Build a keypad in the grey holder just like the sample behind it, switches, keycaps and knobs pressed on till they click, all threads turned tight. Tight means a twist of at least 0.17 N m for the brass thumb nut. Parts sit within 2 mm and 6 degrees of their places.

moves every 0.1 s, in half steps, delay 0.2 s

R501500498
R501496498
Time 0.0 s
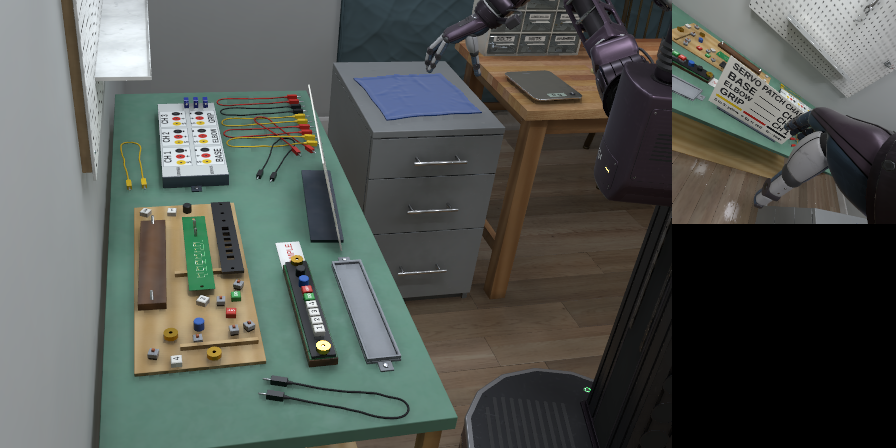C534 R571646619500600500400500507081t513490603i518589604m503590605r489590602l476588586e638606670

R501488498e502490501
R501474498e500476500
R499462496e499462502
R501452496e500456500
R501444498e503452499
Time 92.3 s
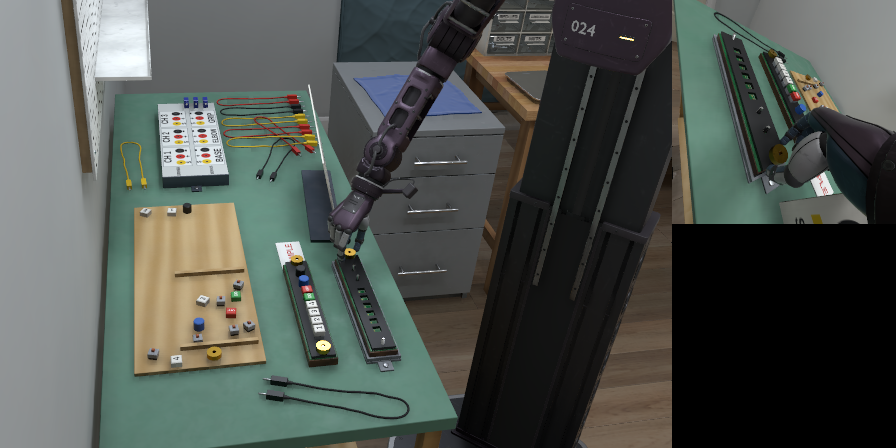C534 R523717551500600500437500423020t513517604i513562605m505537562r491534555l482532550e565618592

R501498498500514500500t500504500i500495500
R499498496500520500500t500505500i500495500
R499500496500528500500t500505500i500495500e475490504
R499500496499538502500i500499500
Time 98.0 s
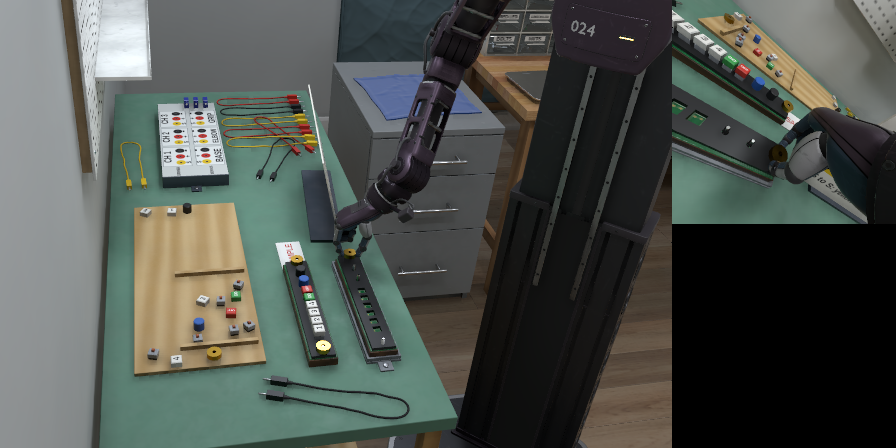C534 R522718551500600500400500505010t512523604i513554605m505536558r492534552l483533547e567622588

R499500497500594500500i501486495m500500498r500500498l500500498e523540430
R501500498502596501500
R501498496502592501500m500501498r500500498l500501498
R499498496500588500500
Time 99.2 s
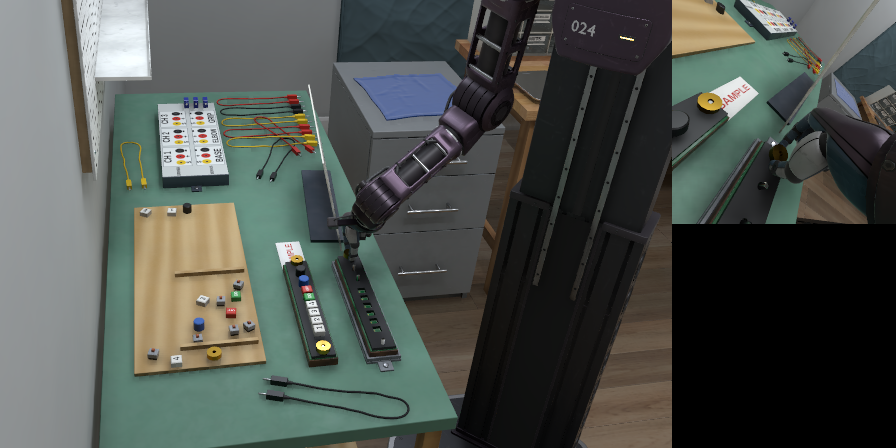C534 R523717551500600500478500598010t512524604i513555605m505538553r492534548l482535543e576637559

R501498498500468500500t500497500i500503500r500499500
R501500498500460500500t499495500i500505500
R500500500500440500500t499494500i500505500m500499504r500500503l500500502
R500498500499420502500t500496500m500498506l500499502e498472575
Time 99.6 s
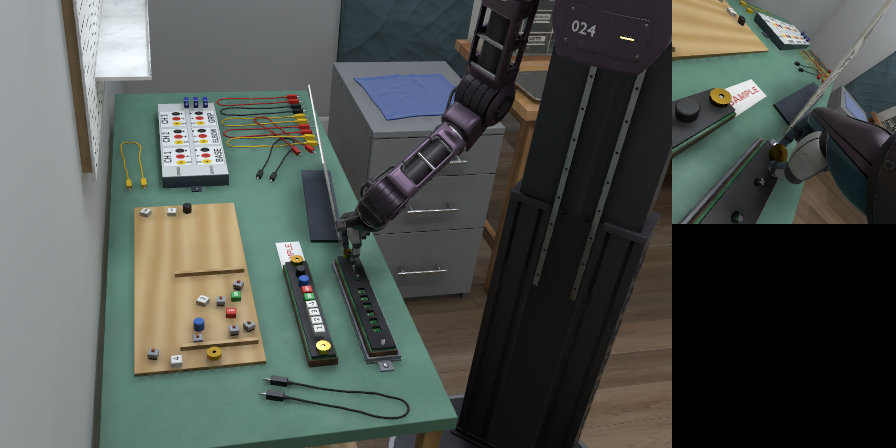C534 R523717551500600500462500592014t513522604i513558605m505538553r492534548l482535543e577636562

R501498498499408502500m500498506r500500506l500498505
R503500499500406500500m500500505l500499503e475460582
R503500499500406500500m500500504
R501500498500406500500r500500502l500500501
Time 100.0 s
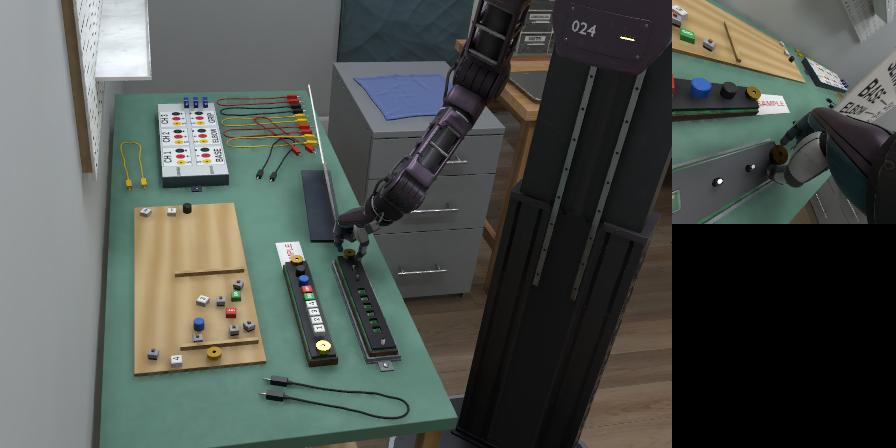C534 R522717551500600500418499558019t513517604i513562605m505536559r492534552l482533546e576631575

R501500498498406499500m500500502r500500502l500500501
R500498500498406499500e448458548
R500498500500406500500l501500502
R499498497500404500500
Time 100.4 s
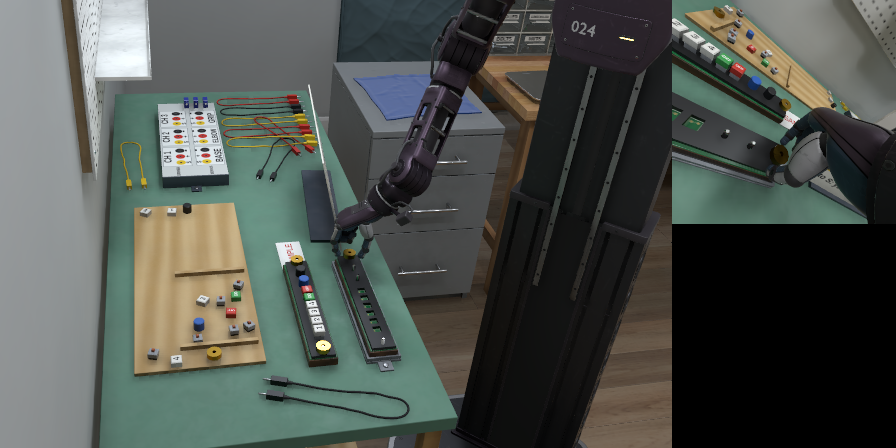C534 R523718551500600500400500496020t513517604i513562605m505536562r492534555l482533548e569623588

R499498496500406500500
R501500498500412500500l500500501
R501500503501444498500
R503500503501476498500
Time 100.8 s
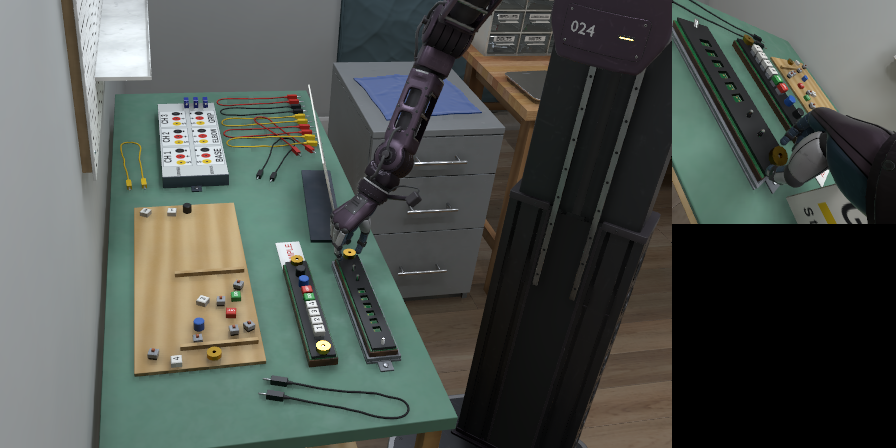C534 R522717551499600500424499435020t513517604i513562605m505536562r492534556l482533550e562617593

hold
hold
hold
R501500496500506500500t500504500i500495500
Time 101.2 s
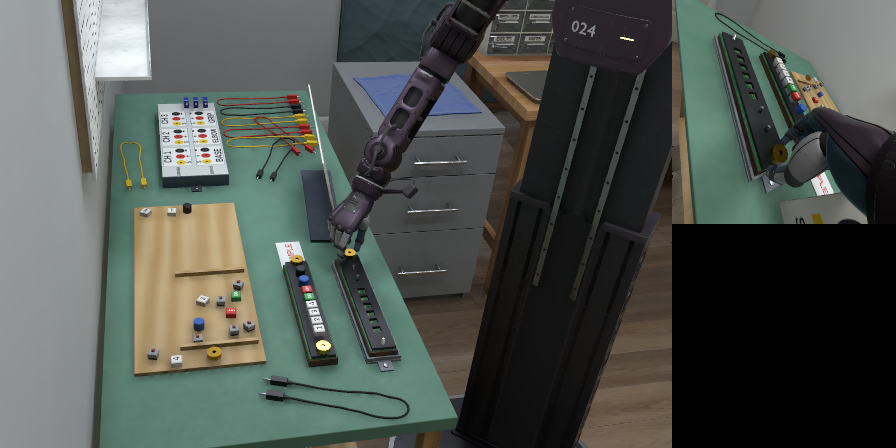C534 R523717551500600500437500422020t513517604i513562605m505536562r492534556l482533550e566619592

R501500496500510500500
R501498498500514500500t500504500i500494500
R499498497500518500500t500503500i500494500
R499500497500526500500t500503501i500494500e468488506
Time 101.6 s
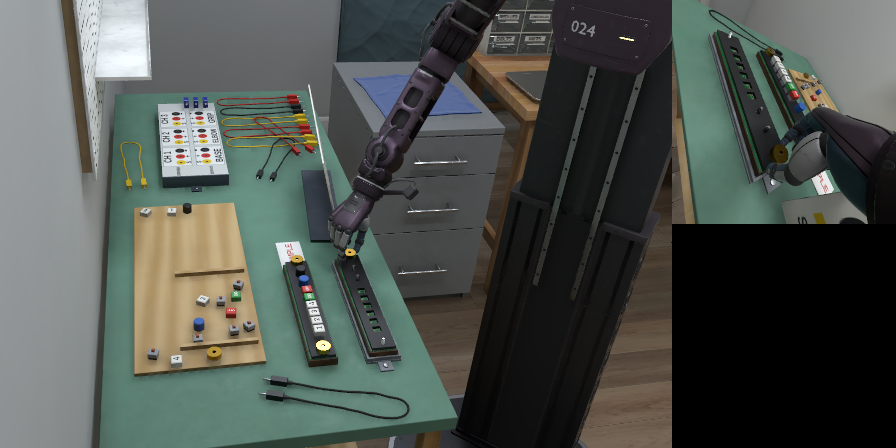C534 R523718551500600500433500425015t513520604i513558606m505536562r492534556l482533550e565619592

R499500496500538500500t500503500i500499499
R499498497500560500500i501495498
R501500498500580500500t501509497i502491497m500500498r500500498l500500498
R503500499502592501500t501514496i502485496m500500497
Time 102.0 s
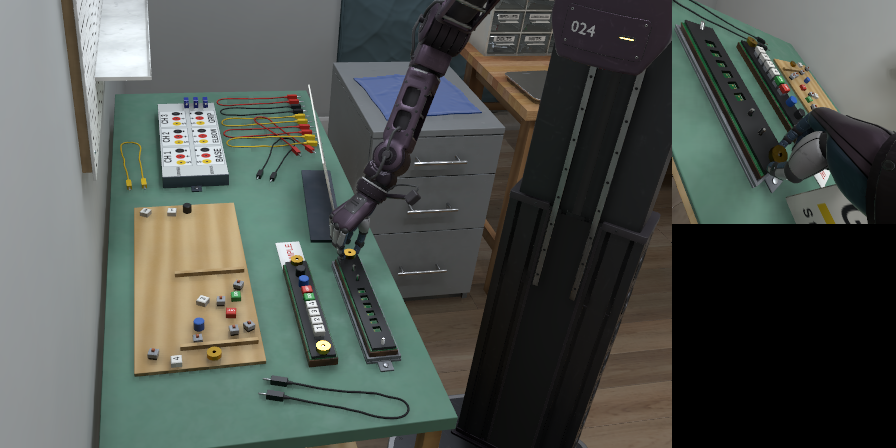C534 R522717551500600499419500442012t513521605i513555605m505536562r492534556l482533550e560616593

R503500497503594499500t502514496r500500497l501500498
R503500497501596498500m500500497l501500498
R503500497500594500500t503514496i502486495m500500497r500500498e542542451
R501500496500594500500r500500498l500500498
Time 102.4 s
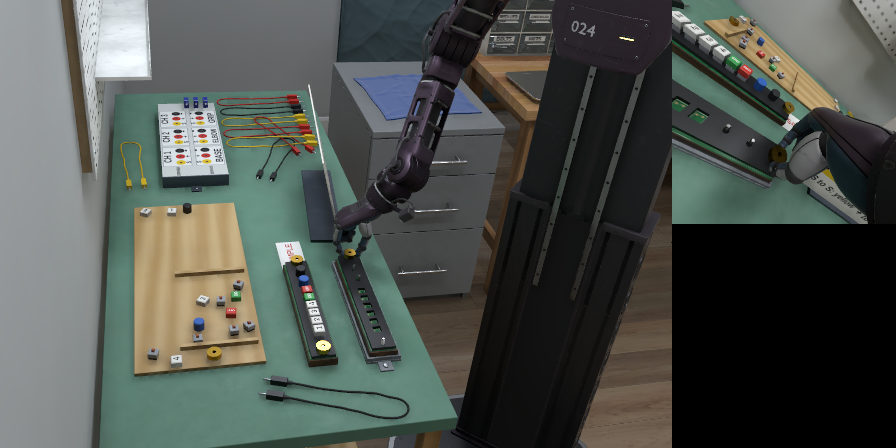C534 R522717551500600500400500501010t511522604i513553605m505536560r492534553l482533548e565621590

R501500496500594500500m500500497r500500498l500500498
R501500496500594500500
R501500496502596501500m500500497r500500498l500500498e511538422
R501500496503590499500
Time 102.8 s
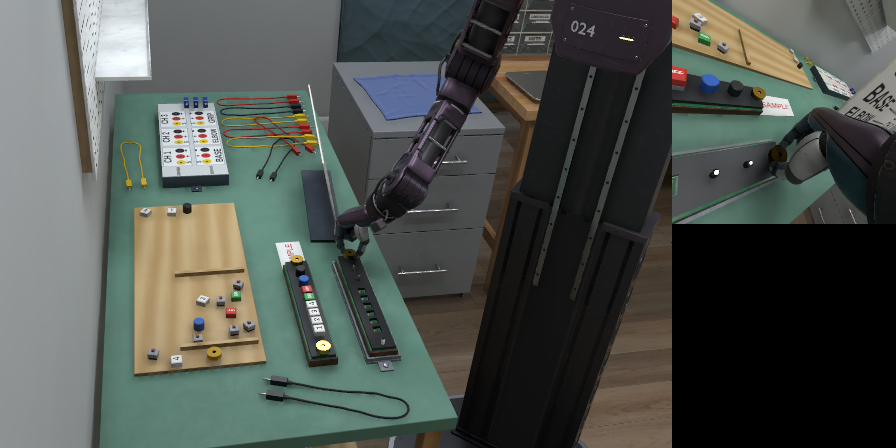C534 R522717551500600499422500563010t511523604i513553605m505537556r492534551l483533546e573629579

R499500496500584500500e500528418
R501500496500560500500m500501499r499501498l500501499e509520429
R501500496500528500500
R501500496
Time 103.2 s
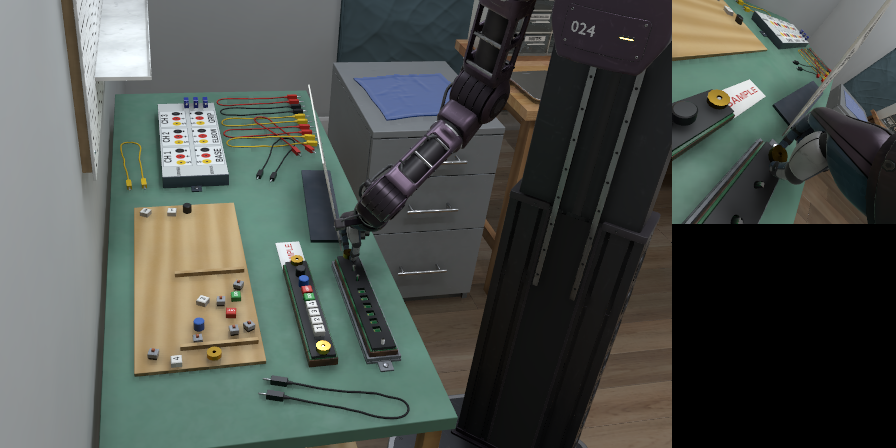C534 R522718551500600500472500596010t511523604i513553605m506537554r492534549l482533544e575636564

hold
hold
R501500496500488500500t502509498i501490497r500501499
R501500496500476500500t500502500i500498500r500500499
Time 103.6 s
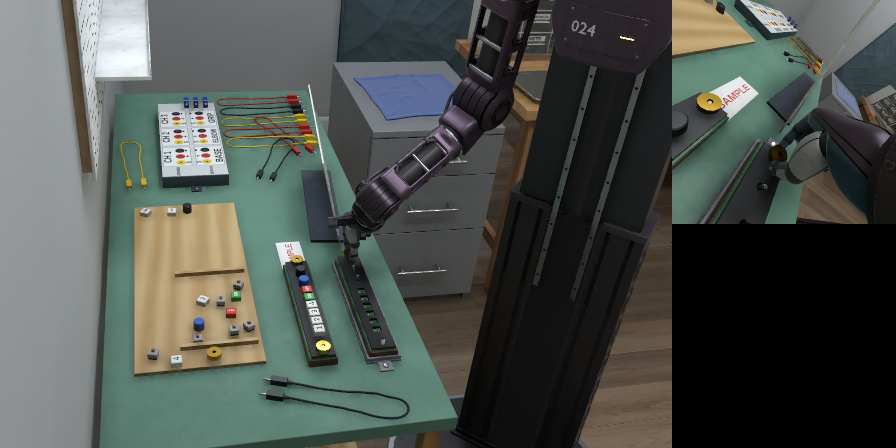C534 R523718551500600500478500598010t512523604i513553605m506537553r491535548l482534544e576637559

R501500496500466500500t500498500i500501500r500499500
R501500498500460500500t499496500i500503500r500499500
R499500497500440500500t499494500i500505500m500500501r500500501l500500501
R499498497499420502500t500495500i500506500m500499504r500499502l500499503e494472576
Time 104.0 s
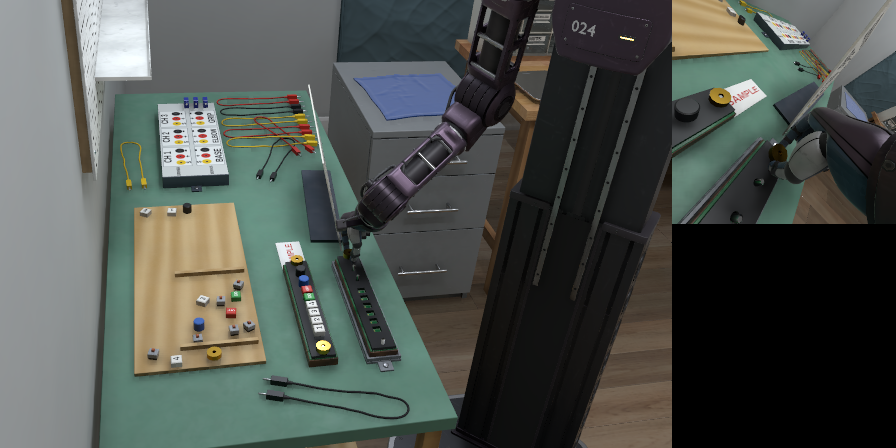C534 R523718551500600500461500592012t512522604i512556606m506537553r491534548l482534543e577636562

R501498498500410500500m500500505r500501504
R502500501500406500500t501499500i500502500m500500505r500500504l501498503
R500500500500406500500m500500505l501500504e469458574
R501500498500404500500m500499504
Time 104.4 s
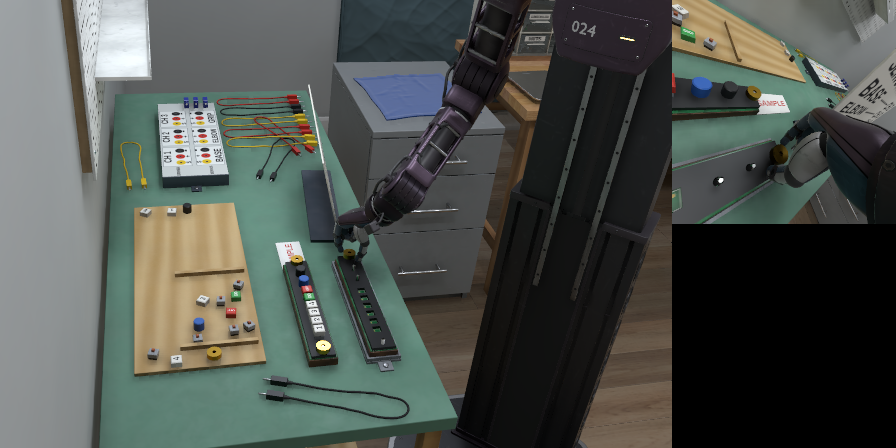C534 R522717551500600501419500558020t512517604i512562605m506537557r492534551l482533546e576631575

R500498500500406500500r500500502
R500498500498404499500l500500501e450456549
R500498500498404499500r500500502
R499500497498404499500
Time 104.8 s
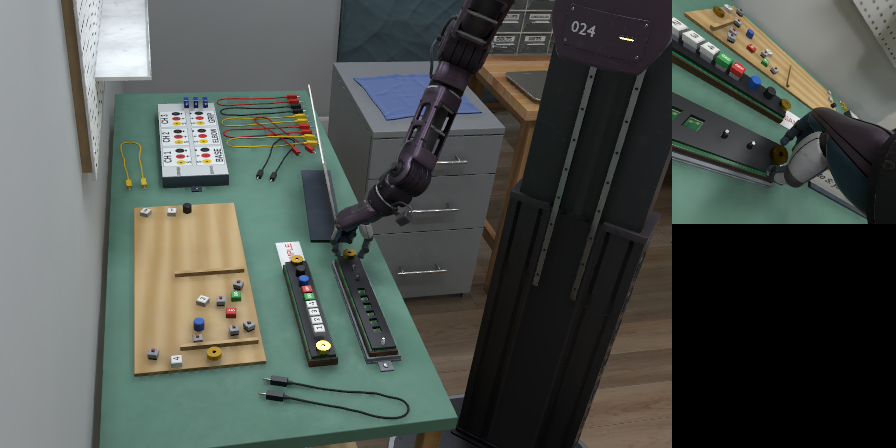C534 R523718551500600501400500496020t512517604i512562605m506536562r492534553l482533549e569623588

R499500496499406502500
R501498498500412500500r500500501
R503500503501444498500
hold
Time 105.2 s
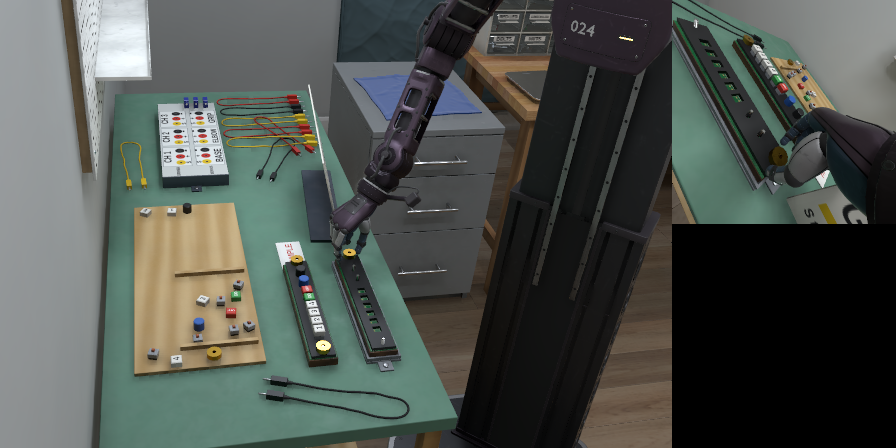C534 R522718550499600500424499435020t512517604i512562605m506536562r492534555l482533550e562618593

hold
hold
R501498498500504500500t500504500i500494500
R501498498502508501500
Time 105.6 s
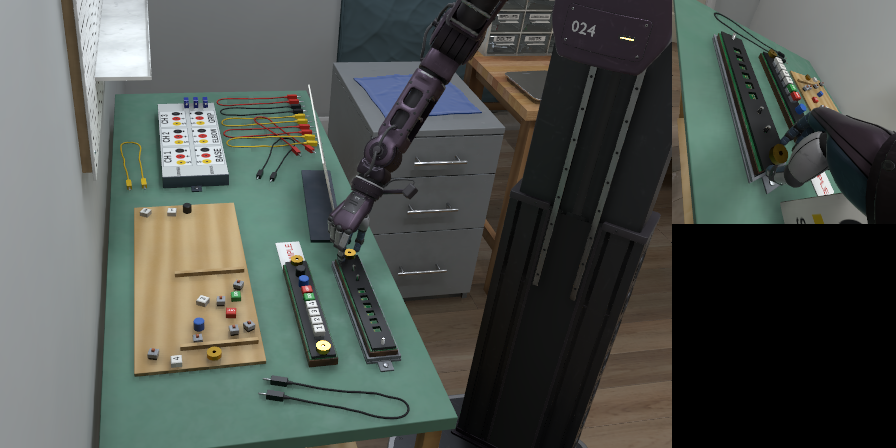C534 R523718551500600500437500423020t512517604i512562605m506536562r492534555l482533550e566619592

R501500496502514501500t500504500i500494500
R499500496500520500500t500504500i500494500
R499500496500528500500i500498499e473490506
R499498497500538500500t500501500e469488504
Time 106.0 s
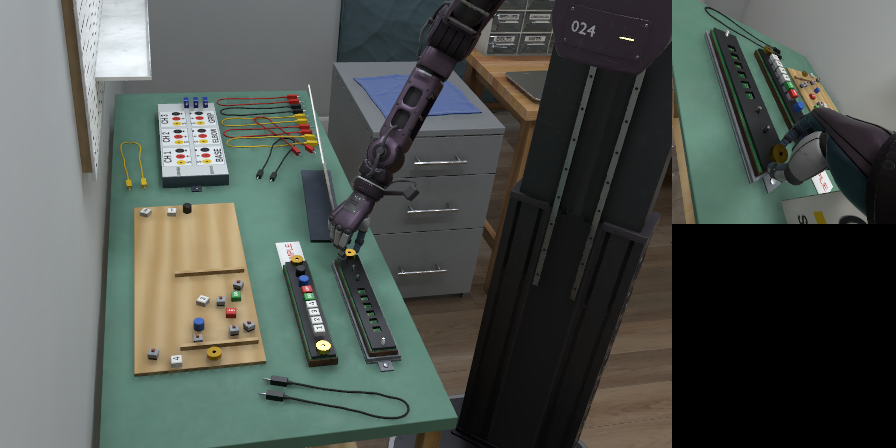C534 R523718551500600500431500427013t513521604i512557606m506536562r492534555l482533550e564618593

R499498497500560500500t501504499i501493498r500500499
R501500498500580500500t502510498i502487497m500500498r500500498l500500498
R503500499500590500500t502516496i502484496m500500497e526524479
R503500499500592500500i502486496r500500497l501500498
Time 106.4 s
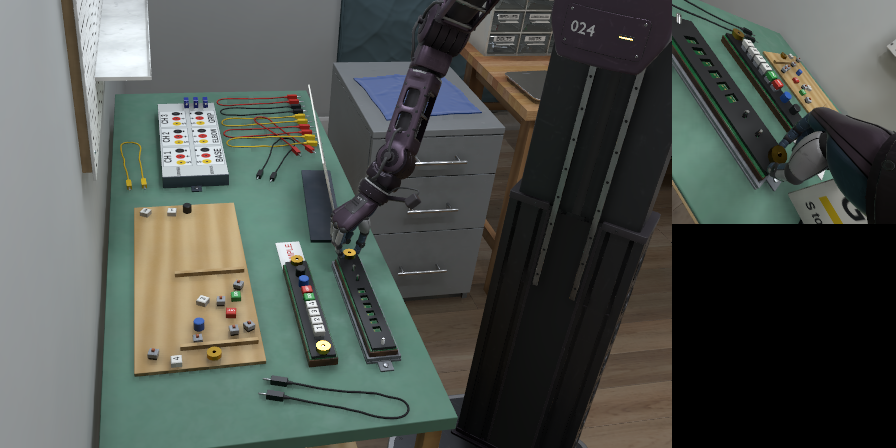C534 R522717551500600500411500455012t512521604i513554605m506536562r492534555l482533550e560617593

R503500499500594500500t502516496m500500497l501501498
R503500499503594499500t503515496m500500497r500500498e544544451
R503500497503594499500r500500498l500500498
R501500496500596500500i502486495m500500497r500500498l500500498
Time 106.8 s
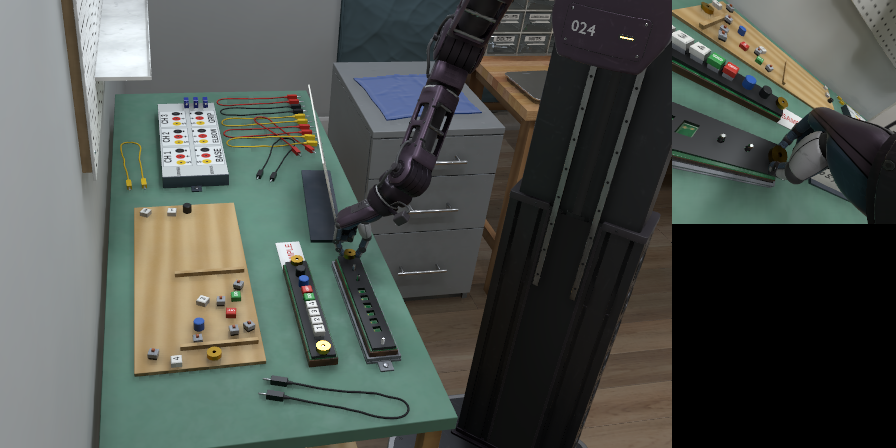C534 R522717551500600499402500518010t512522604i513553605m506536558r492534552l483533547e567622588

R501500496500596500500e522540427
R501500496500594500500m500500497r500500498l500500498
R501500496502588501500
R499500496502582501500
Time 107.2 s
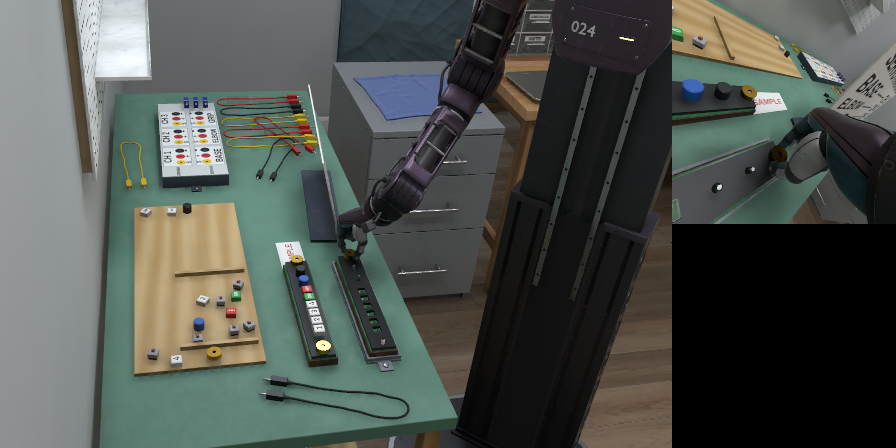C534 R522717551500600500433500575010t512523604i513553605m506536555r492534550l482533545e574631575

R501500496500560500500m500501499r500501498l500501499e504522430
R501500496500530500500
hold
hold
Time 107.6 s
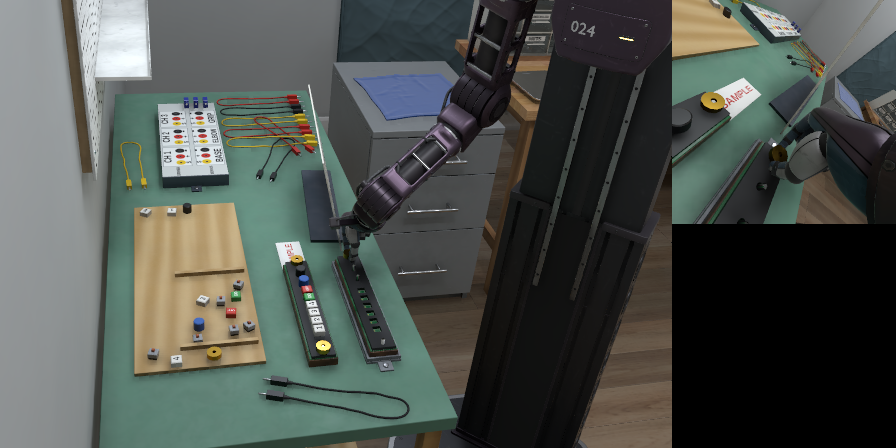C534 R522717551500600500477500597010t512523604i513554605m506537553r492534548l482534544e575636561

R501500496500488500500t503510497i502489497r500501500l500501500
R501500496500476500500t501503499i501497499r500501500l500501500
R501500498500466500500t500499500i500501500r500499500l500499500
R501500498500460500500t499496500i500503500r500499500l500499500
